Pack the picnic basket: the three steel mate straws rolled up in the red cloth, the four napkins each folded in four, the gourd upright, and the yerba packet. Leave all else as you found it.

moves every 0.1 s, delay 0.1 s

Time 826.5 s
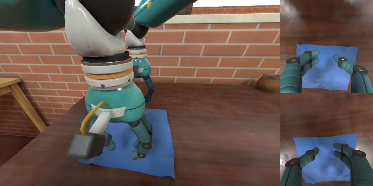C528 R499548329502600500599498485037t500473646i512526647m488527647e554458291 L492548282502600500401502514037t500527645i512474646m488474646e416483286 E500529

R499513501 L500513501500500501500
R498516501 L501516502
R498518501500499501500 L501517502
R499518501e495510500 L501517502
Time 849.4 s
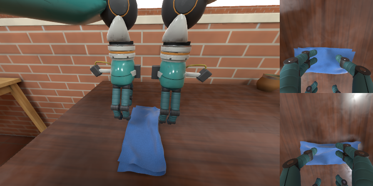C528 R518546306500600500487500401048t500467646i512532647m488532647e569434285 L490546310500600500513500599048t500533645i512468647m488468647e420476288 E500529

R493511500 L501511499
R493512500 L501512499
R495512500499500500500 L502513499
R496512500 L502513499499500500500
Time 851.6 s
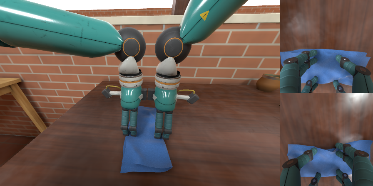C528 R517561306499600499487499401048t500467645i512532647m488532647e564446289 L494561309500600499513501599047t500533645i512469646m488469646e425486288 E500529

hold
hold
Rt500503500i500498500m500498500 Lt500498500i500501500m500501500
R501504500499500499500t500508499i500494499m500494499 L500504500t500493499i500505500m500505500
R501503500t500513497i500490498m500490498 L500503500t500488498i500509499m500509499
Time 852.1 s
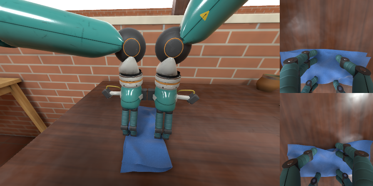C528 R517561306500600499487499401047t500468645i512531647m488531646e564446289 L494561309500600499513501599047t500532645i512469646m488469646e425486288 E500529

R500503499498500500500t500514497i500490498m500490498 L500503500499499501500t500487497i500510498m500510498
Rt500511497i500491498m500491498 L499502501t500489498i500510499m500510499
R501502500t500508499i500492499m500492500 L499502501500500500500t500492498i500508499m500508499
R500502500499500500500t500506499i500493499m500493499 Lt500494499i500507499m500507499
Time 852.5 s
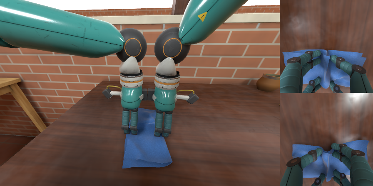C528 R517561306500600498487498401021t500482642i512519644m488521644e564446289 L494561309499600497512503599022t500518642i512479644m488480644e426486288 E500529

R500502500t500505500i500494500m500494500 L499502501500500500500t500495499i500506499m500506499
R500503500499500500500t500505499i500495499m500494499 L500503501499500500500t500495500i500505500m500505500
R500504500m500494500 L500503500t500496500i500505500m500504500
R501504499499500500500t500505499i500497499m500494499 L500504500t500496500i500504500m500504500
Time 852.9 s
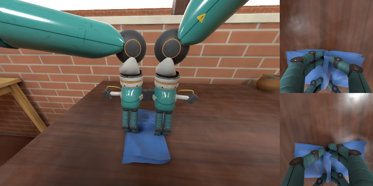C528 R517562306500600497487497401011t500487642i512512644m488517644e564447289 L494562309500600497513503599009t500512642i512486644m488486644e426486288 E500529

Ri500497500m500494499 Lt500496500i500505500m500505500
R501504500499500500500t500504499m500494499 L499504501499500501500t500496499
Rt500504499i500498500 Lt500496499i500504500m500505500
R501504500498500500500t500505499i500498500m500493499 L499504500499500500500t500496499i500504500
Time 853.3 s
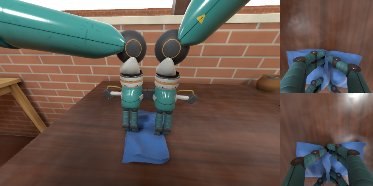C528 R517562306499600496488496401007t500489641i512510643m488515644e564448289 L494562309499600496513504599003t500509642i512490644m488489644e426487288 E500529

Lt500496499m500505499
Lt500495499i500504499m500505499
Rt500504500i500498500m500493499 L500504501499500501500
Ri500498500 Li500505499m500506499
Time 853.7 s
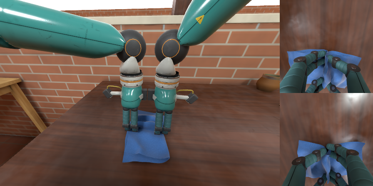C528 R517562306499600495488494401002t500492641i512508643m488513644e565448290 L494562309500600495513505599001t500509642i512491644m488490644e426487288 E500529

R501503501499500499500i500498500 L499504500t500495498
Rt500504499i500497500m500492499 L499504500499500500500
R501504500m500492498 Lt500494498m500506498
Rt500505498m500492498 Li500505498
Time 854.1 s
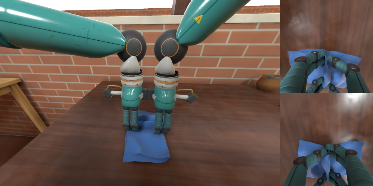C528 R517562306499600494488494401000t500493642i512505644m488511645e565449290 L495561309499600494513506599001t500508642i512491645m488490645e427487288 E500529

R501504501i500498499m500492498
L499504500
Li500506498m500507498
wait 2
R501500501 L499499500
R501495501501501500500 L499494499501500500500
R501487501502501500500 L499487499502500500500t500493497
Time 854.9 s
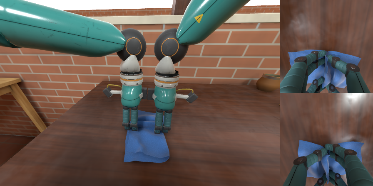C528 R517561306499600494488494401000t500494642i512504643m488510645e565448289 L494561309499600494513506599000t500508643i512491645m488491645e427486288 E500529

R501481500502500500500t500505499i500498500 L499482499502499500500i500506498
R500480500502500500500 L500480499502499500500m500506498
R500481500m500494498 L500481500
R500481501500499499500t500506498i500496499m500493498 L500481501
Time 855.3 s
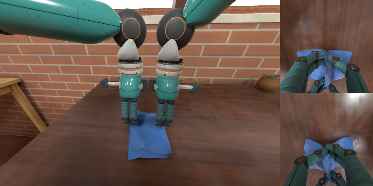C528 R517553306499600497487497401000t500495642i512504644m488509645e567442288 L494553309500600497512503599000t500508643i512492645m488491645e425482288 E500529

R500481502m500492498 L500481501500499500500
R501481502501499500500 L500481502
R501481502t500507497i500496498m500491497 L500481502501499500500
R501480503500499500500 L500481502
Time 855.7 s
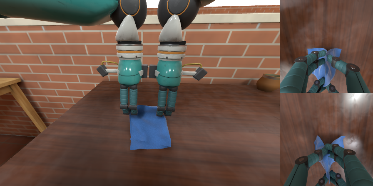C528 R518544307500600498488498401000t500495643i512503644m488508646e569436285 L494544310500600498511502599000t500509643i512492645m488491645e424478289 E500529

R500481504500498500500 L500481502500498501500
R501481505501498500500i500496499 L500481503500498500500
R501481505501498500500 L500481504501498500500
R501482505500498500500 L500482504501498500500
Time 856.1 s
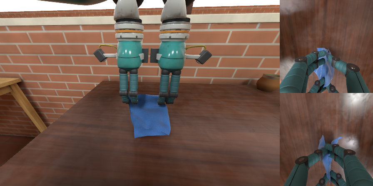C528 R518535309500600499491499400000t500495643i512503644m488508646e571432283 L494535311500600499509501600000t500509643i512492645m488491645e424473289 E500529

R501483506500498500500i500495498 L501482504500498500500
R501485505 L501486504
R501490504t500508496m500491496 L501490503500499500500
R501495502 L500495501
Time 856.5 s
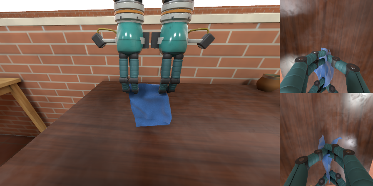C528 R518528311500600500493500400000t500495643i512503644m488508646e574429281 L495528313500600499506501600000t500509643i512492645m488491645e424469290 E500529

R500499501500499500500
hold
hold
hold
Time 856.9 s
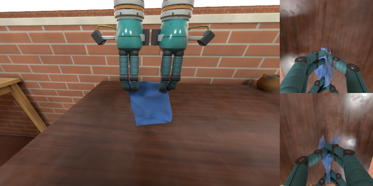C528 R518527312500600500494500400000t500495643i512503644m488508646e574428281 L495527313500600500506500600000t500509643i512492645m488491645e424468290 E500529

hold
hold
hold
hold
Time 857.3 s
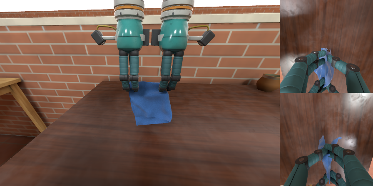C528 R518527312500600500494500400000t500495643i512503644m488508646e574428281 L495527313500600500506500600000t500509643i512492645m488491645e424468290 E500529

hold
hold
hold
R500497500 L500497501
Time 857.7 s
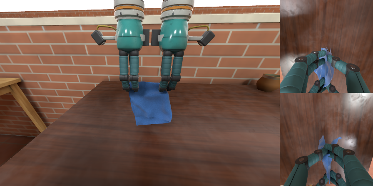C528 R518527312500600500494500400000t500495643i512503644m488508646e574428281 L495527313500600499506501600000t500509643i512492645m488491645e424468290 E500529

R499493501 L501494501500499499500
R499489502501499501500 L502490502501499498500
R499488503501499502500 L502488502501499498500e499491500
R499489502500499502500 L502489502
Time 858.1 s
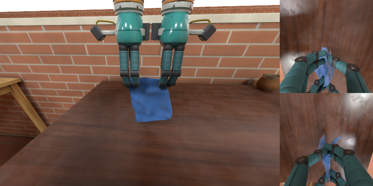C528 R518524312499600500495500400000t500495643i512503644m488508646e575427280 L495524314502600500505500600000t500509643i512492645m488491645e424467290 E500529

R499492502 L501492502500500499500
R499496501 L501496501t500492497
hold
Li500506498
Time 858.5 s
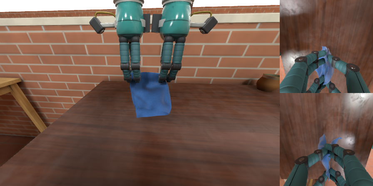C528 R517521313497600500495500400000t500495643i512503644m488508646e576426279 L496521314503600500504500600000t500508643i512492645m488491645e424465290 E500529

Li500507498m500507498
Lm500507497
hold
Lt500491496i500507497m500508497
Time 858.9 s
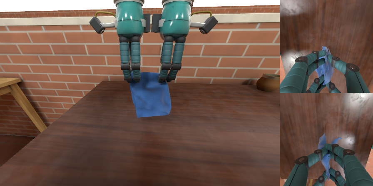C528 R517521313497600500495500400000t500495643i512503644m488508646e576426280 L496521314503600500504499600000t500509643i512492646m488491646e424465290 E500529

hold
R500500501
R500498504 L500498504500499500500
R500496509500499501500 L500496509
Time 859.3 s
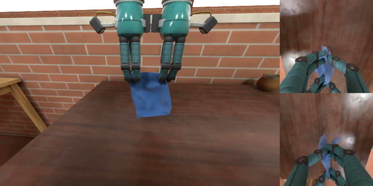C528 R518521313497600500495500400000t500495643i512503644m488508646e576426280 L496521314503600500504499600000t500509644i512492646m488492646e424465290 E500529

R500493516 L500493514500499499500
R500490521500499500500 L500491519
R500489523500498500500 L500489522500499500500
R500490523 L500489522500498500500
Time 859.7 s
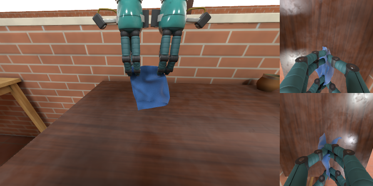C528 R517517321497600500497500400000t500495643i512503644m488508646e575428280 L496517321504600500503500600000t500509644i512492646m488492646e426464290 E500529

R500490523500498500500 L500489522500498500500
R499489524501498500500e490504504 L500489522500498500500
R500489524501498500500e489504504 L501489522
R500490522e489506505 L500490522500498500500
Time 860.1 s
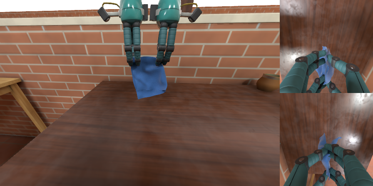C528 R517513331497600500500500400000t500495643i512503644m488508646e572430282 L496513331504600500500500600000t500509644i512492646m488492646e431461291 E500529

R500492519500499500500e491506504 L500491518
R500494514500499501500 L500494513
R500496508 L500496507
R500498503 L500498503
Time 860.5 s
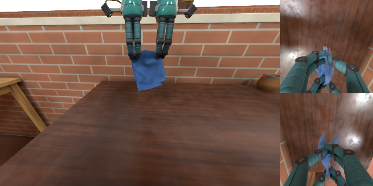C528 R517509339496600500502500400000t500495643i512503644m488508646e569433284 L496509338504600499498501600000t500509644i512492646m488492646e436459291 E500529

hold
hold
hold
hold
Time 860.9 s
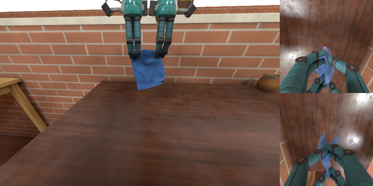C528 R517509339496600500502500400000t500495643i512503644m488508646e568433284 L496509339504600500498500600000t500509644i512492646m488492646e437459291 E500529

hold
hold
hold
hold
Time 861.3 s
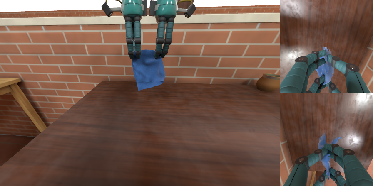C528 R517509339496600500502500400000t500495643i512503644m488508646e568433284 L496509339504600500498500600000t500509644i512492646m488492646e437459291 E500529

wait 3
B500499500
B500497500
B500495500
B499493499
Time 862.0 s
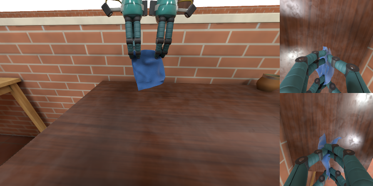C528 R517509339496600500502500400000t500495643i512503644m488508646e568433284 L496509339504600500498500600000t500509644i512492646m488492646e437459291 E500529

B499491499
B499490499
B499488499
B499487499
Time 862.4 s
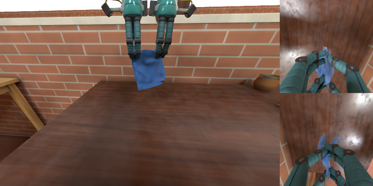C528 R517509339496600500502500400000t500495643i512503644m488508646e568433284 L496509339504600500498500600000t500509644i512492646m488492646e437459291 E500529

B499485499
B499483499
B499481499
B498480499
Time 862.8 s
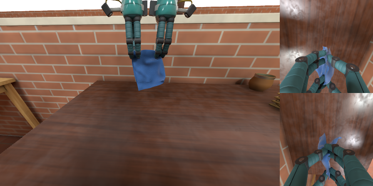C528 R517509339496600500502500400000t500495643i512503644m488508646e568433284 L496509339504600500498500600000t500509644i512492646m488492646e437459291 E500529

B498479498
B498477498
B498475498
B498474498
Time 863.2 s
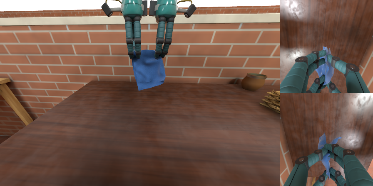C528 R517509339496600500502500400000t500495643i512503644m488508646e568433284 L496509339504600500498500600000t500509644i512492646m488492646e437459291 E500529

B498473498
B498471498
B498470498
B498469498
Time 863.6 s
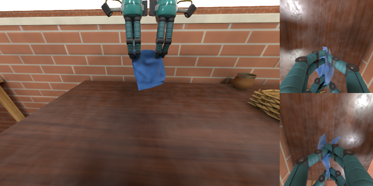C528 R517509339496600500502500400000t500495643i512503644m488508646e568433284 L496509339504600500498500600000t500509644i512492646m488492646e437459291 E500529

B497468498
B497467497
B497466497
B497465497
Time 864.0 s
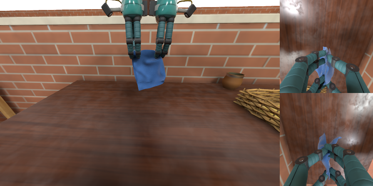C528 R517509339496600500502500400000t500495643i512503644m488508646e568433284 L496509339504600500498500600000t500509644i512492646m488492646e437459291 E500529

B497464498
B497463498
B497463497
B497462497
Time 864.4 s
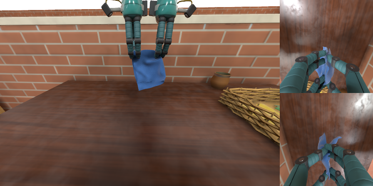C528 R517509339496600500502500400000t500495643i512503644m488508646e568433284 L496509339504600500498500600000t500509644i512492646m488492646e437459291 E500529

B497461497
B497461497
B497461497
B497460497
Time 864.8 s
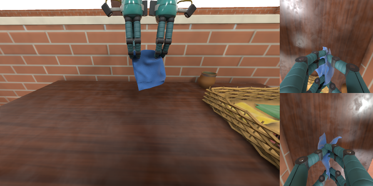C528 R517509339496600500502500400000t500495643i512503644m488508646e568433284 L496509339504600500498500600000t500509644i512492646m488492646e437459291 E500529

B497460497
B497460497
B497460497
B497460497
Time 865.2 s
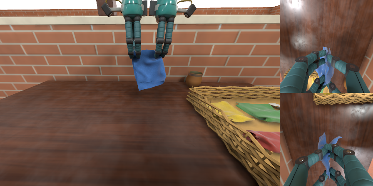C528 R517509339496600500502500400000t500495643i512503644m488508646e568433284 L496509339503600500498500600000t500509644i512492646m488492646e437459291 E500529

B497460497
B497460497
B497461497
B497461497
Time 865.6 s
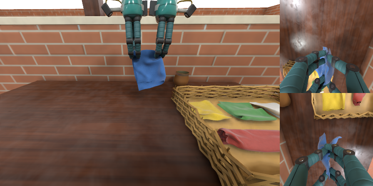C528 R517509339496600500502500400000t500495643i512503644m488508646e568433284 L496509339504600500498500600000t500509644i512492646m488492646e437459291 E500529

B497461497
B497462498
B497462498
B497463497
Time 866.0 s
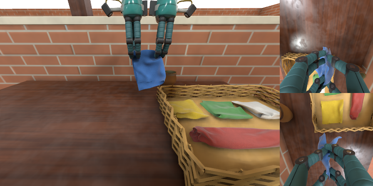C528 R517509339496600500502500400000t500495643i512503644m488508646e568433284 L496509339504600500498500600000t500509644i512492646m488492646e437459291 E500529

B497464497
B497465497
B497465498
B497466498
